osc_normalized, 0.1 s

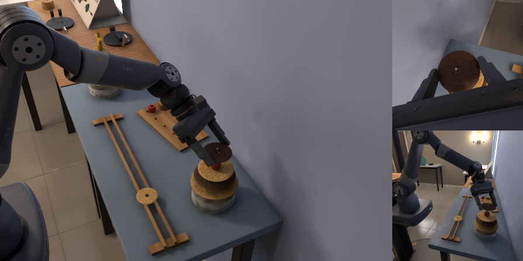R 619 -79 1056, 40 -59 -71, -83 -56 -1, 74. Base. Camera 239 -704 1745, 35 68 -65, 90 -43 3

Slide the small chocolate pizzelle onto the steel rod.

[0.005, 0.002, -0.062, 0.000, 0.000, 0.000, -0.30, 0.000, 0.000, 0.000]
